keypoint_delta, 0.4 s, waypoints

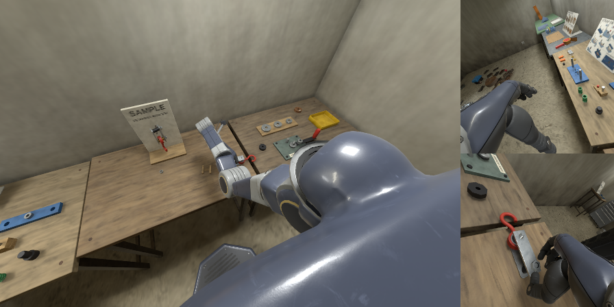R -7 680 461, -1 100 1, 84 1 -54, 14, tips 17 26 106, 17 67 108, 6 44 69, -10 40 60, -22 40 55. L -568 293 -110, -21 97 15, 82 9 57, 96, tips 15 12 123, 21 -106 124, 4 -106 125, -13 -107 122, -28 -104 102. Base. Head -36 53. Camera 1544, 0 80 61, 100 0 0

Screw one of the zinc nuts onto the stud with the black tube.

R504500501490500478510500518t501500500i500500500m500500505r500499503l500500502 L500500500500500500500500500 B500500500
